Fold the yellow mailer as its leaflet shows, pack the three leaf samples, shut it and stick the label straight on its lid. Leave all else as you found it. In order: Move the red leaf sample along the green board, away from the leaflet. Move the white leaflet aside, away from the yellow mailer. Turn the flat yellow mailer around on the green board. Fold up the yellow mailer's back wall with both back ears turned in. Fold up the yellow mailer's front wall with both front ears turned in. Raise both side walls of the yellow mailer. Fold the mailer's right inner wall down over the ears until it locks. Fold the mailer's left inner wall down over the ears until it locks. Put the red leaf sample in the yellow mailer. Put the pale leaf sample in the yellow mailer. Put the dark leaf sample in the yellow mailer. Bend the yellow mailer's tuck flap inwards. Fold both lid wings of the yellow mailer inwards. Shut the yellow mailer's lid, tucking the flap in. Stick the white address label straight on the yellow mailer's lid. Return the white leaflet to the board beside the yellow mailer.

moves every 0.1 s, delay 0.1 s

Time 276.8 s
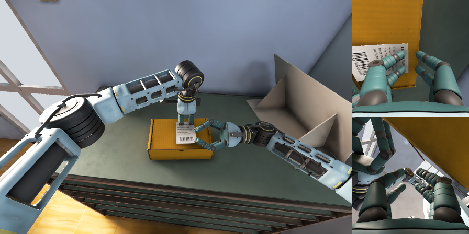C545 R520595325400497496502561421021t518482631i519519632m481518631r481482631e614584263 L509605353500599517497483599020t518518631i519482631m481482631r481518631e444558304 E500545

R512497494504499500500
hold
R502499499
R500500500
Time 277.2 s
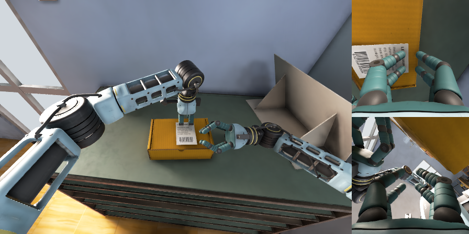C545 R524595323400498495502564423021t518482631i519519632m481518631r481482631e616582261 L509605353499599517497483599020t518518631i519482631m481482631r481518631e444558304 E500545

Li500492502
hold
R509495504496504495500t500495500i500504500m500506501r500495501 L499503499
R528485512489512485500 L499498499
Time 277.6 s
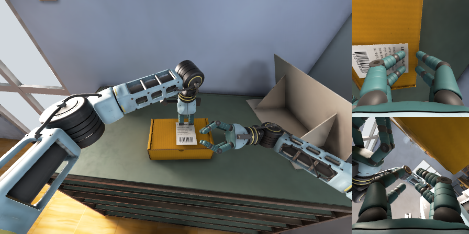C545 R524595323400498495503564423021t518482631i519519632m481518631r481482631e616582261 L509605353499599517497483599020t518518631i519482631m481482631r481518631e444558304 E500545

R545477519482519477500m500505500 L499493497
R554472522479524473500r500498500 L499487493499500500500
R557470523478527474500 L499485484497500500500i500498500m500499500
R557469523478529475500 L499487471495500500500i500504499m500504499
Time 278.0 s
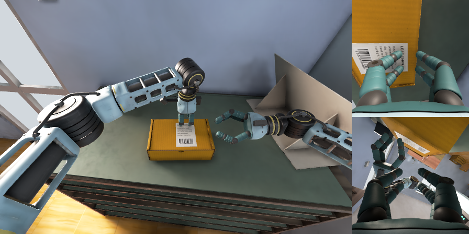C545 R539588329404524514499547412029t518477631i519522632m481523631r481478631e623568254 L509603352499599516497484599027t518518631i519476633m481476633r481518631e443557304 E500545

R556470524479532476500 L499492462492500500500i500506498m500505499
R556471525480534477500 L500494457491500500500m500505499
R556471526482536478500 L500500461492500500500m500503499
R556471526484537479500 L500508470494500500500
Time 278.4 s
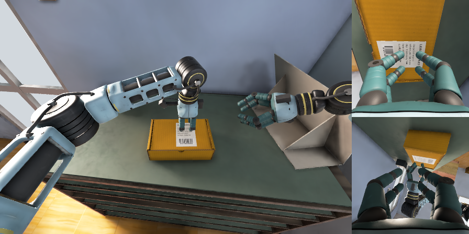C545 R558579338424555536476528407029t518477631i519523632m481523631r481477631e626556247 L509600340499600508497492600022t518518631i519481631m481481632r481518631e440556304 E500545

R556471526487539480500 L499514481
R556472527489541481500 L499516490i500501500
R556472527491542482500 L499515495
R556472527493543482500 L499513498
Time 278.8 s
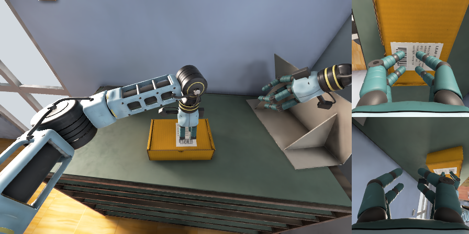C545 R578570348459575552443523421029t518477631i519523632m481523631r481477631e625555250 L509604334499600504497496600021t518518631i519482631m481482631r481518631e438559304 E500545

R555472526496543482500e488497538 L499510499
R554472526499543482500
R554473527502543483500 L499504499
R554474528504543483500
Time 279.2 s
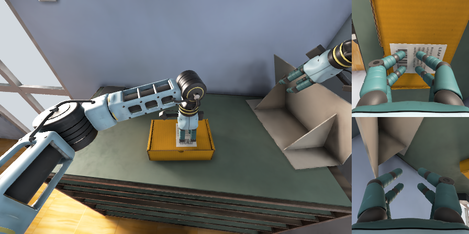C545 R599561357502581558417534455029t518477631i519523632m481523631r481477631e622555262 L509607334500600504497496600020t518519631i519482631m481483631r481518631e438561304 E500545

R544479523505535485500
R526487514503522490500
Lt501499499
L499504499
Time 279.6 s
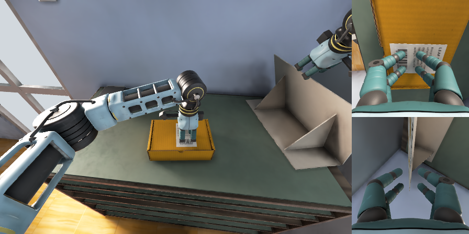C545 R614555364534576555413547488029t518477631i519523632m481523631r481477631e617553272 L509607334499600504497496600020t518518631i519482631m481482631r481518631e438561304 E500545

Lm500499501
R498500500500500499500 Lr500499500
R499501500t500501500i500498499r500501500 L499501499t499501501i500499501m500498501
R501508498500501500500t500505499i500492498m500494499r500507498 L496487499
